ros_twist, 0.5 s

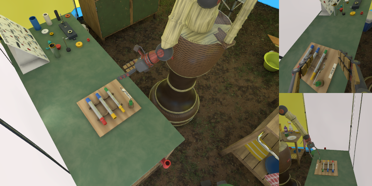R 576 63 207, 59 -42 -70, -75 -61 -26, 85. Base. Camera 798 630 1000, -26 -44 -86, -88 48 2

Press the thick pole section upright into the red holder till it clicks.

twist: {linear: {x: 0.165, y: 0.045, z: -0.066}, angular: {x: 0.65, y: 0.08, z: -0.18}}
gripper: {position: 0.042}
cmd_vel: {linear: {x: 0.000, y: 0.000}, angular: {z: 0.000}}
